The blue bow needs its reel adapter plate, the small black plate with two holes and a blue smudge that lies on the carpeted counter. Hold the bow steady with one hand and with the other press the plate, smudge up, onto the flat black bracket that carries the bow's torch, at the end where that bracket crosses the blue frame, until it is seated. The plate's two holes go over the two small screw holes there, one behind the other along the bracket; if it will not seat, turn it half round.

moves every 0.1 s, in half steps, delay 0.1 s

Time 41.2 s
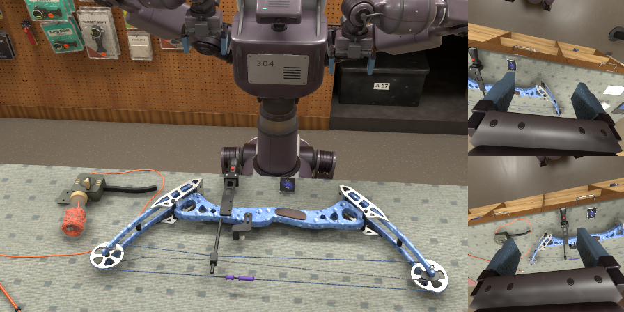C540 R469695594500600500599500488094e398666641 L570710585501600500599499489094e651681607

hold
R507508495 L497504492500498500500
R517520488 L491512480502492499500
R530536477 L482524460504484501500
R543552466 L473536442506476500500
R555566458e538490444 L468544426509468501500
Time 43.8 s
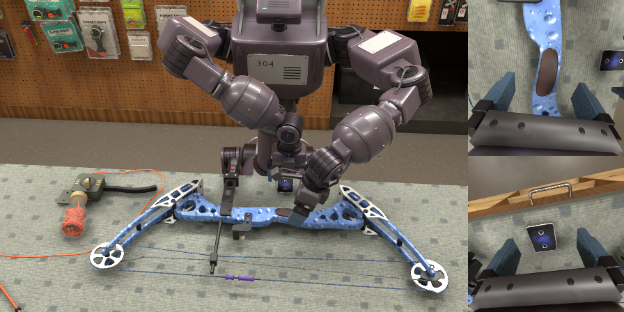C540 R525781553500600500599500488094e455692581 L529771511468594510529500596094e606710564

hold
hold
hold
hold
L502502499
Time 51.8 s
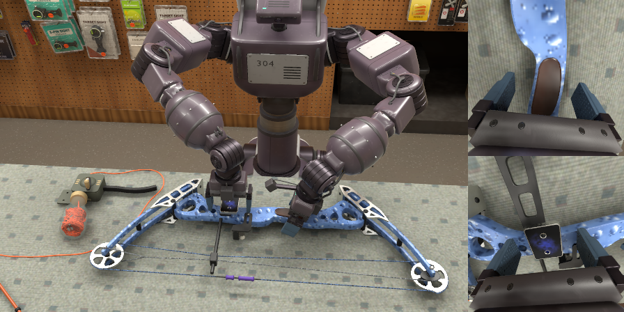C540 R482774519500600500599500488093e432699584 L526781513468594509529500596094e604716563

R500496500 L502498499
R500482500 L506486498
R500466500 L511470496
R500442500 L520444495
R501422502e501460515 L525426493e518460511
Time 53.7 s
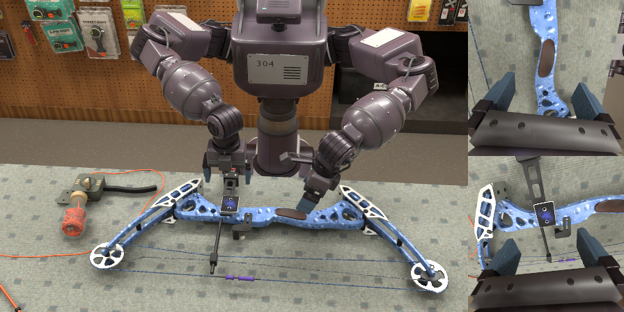C540 R482748519500600500599500488093e432686589 L534757510468594510529500596094e610704566

hold
hold
hold
hold
hold
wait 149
done
